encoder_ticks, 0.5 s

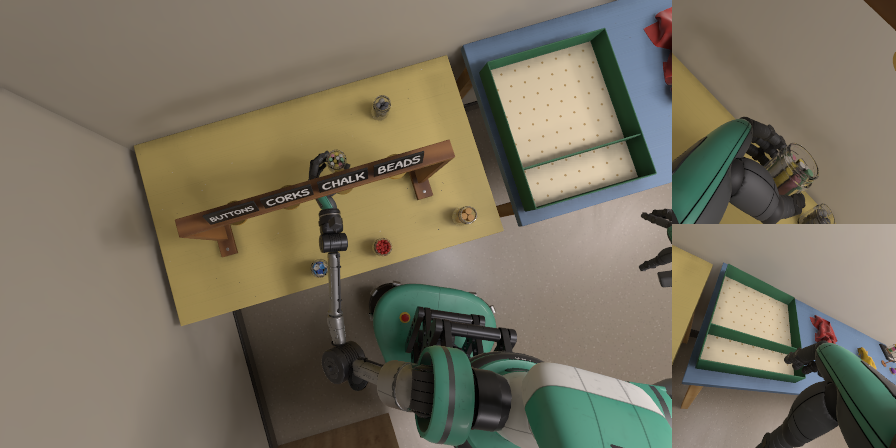R joints 86 63 -42 126 -106 103 -128, 446 -220 352, 0 0 -100, 100 0 0, 96, tips 15 -12 123, 21 106 124, 4 106 125, -13 107 122, -28 104 102. L joints -4 37 24 104 24 -21 100, 565 506 183, 92 -37 -16, -37 -93 -1, 49, tips 16 -15 124, 21 -78 125, 4 -79 126, -13 -78 122, -28 -74 109. Torso joints 218. Base. Camera 327 463 1247, 7 2 -100, 14 -99 -1
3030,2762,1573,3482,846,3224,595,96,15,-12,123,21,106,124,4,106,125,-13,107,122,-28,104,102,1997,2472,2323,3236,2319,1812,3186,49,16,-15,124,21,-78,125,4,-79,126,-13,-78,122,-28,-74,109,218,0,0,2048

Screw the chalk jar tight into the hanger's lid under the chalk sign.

3031,2761,1573,3481,846,3225,594,96,15,-12,123,21,106,124,4,106,125,-13,107,122,-28,104,102,1765,2496,2511,3454,2430,1757,3211,34,17,-42,118,21,-64,123,4,-70,124,-12,-73,121,-28,-74,109,217,0,0,2048
